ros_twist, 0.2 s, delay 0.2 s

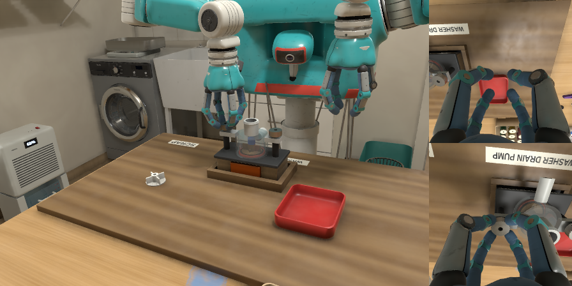R 455 -46 131, 1 -1 -100, 66 75 0, 22, tips 0 -18 123, 18 0 123, 0 18 123, -18 0 123. L 436 200 181, -2 0 -100, -67 74 1, 31, tips 0 22 123, 22 0 123, 0 -22 123, -22 0 123. Base. Camera 1098 285 383, -80 -45 -38, -47 88 -7

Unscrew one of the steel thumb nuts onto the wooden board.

right_twist: {linear: {x: -0.003, y: -0.001, z: 0.004}, angular: {x: 0.02, y: -0.01, z: -2.11}}
right_gripper: {position: 0.029}
right_thumb: {thumb_x: 0.000, thumb_y: -0.007, thumb_z: 0.000}
right_index: {index_x: 0.012, index_y: 0.000, index_z: 0.000}
right_middle: {middle_x: 0.000, middle_y: 0.011, middle_z: 0.000}
right_ring: {ring_x: -0.006, ring_y: 0.000, ring_z: 0.000}
left_twist: {linear: {x: 0.000, y: 0.000, z: 0.000}, angular: {x: 0.00, y: 0.00, z: 0.00}}
left_gripper: {position: 0.031}
left_thumb: {thumb_x: 0.000, thumb_y: 0.000, thumb_z: 0.000}
left_index: {index_x: 0.000, index_y: 0.000, index_z: 0.000}
left_middle: {middle_x: 0.000, middle_y: 0.000, middle_z: 0.000}
left_ring: {ring_x: 0.000, ring_y: 0.000, ring_z: 0.000}
cmd_vel: {linear: {x: 0.000, y: 0.000}, angular: {z: 0.00}}
